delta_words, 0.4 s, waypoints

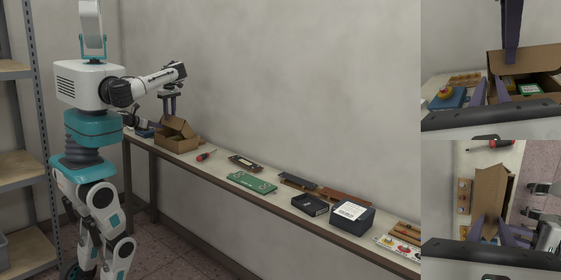R -205 551 1864, 3 100 3, -71 4 -70, 38. L -268 606 1878, 65 33 68, 73 -3 -68, 24. Base. Camera 1518, 1 34 94, 100 -4 0

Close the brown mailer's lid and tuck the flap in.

R left 10 down 15 near 10 tipaway 6 tipright 6 close 2 L left 25 up 15 near 25 tipaway 0 B500500500
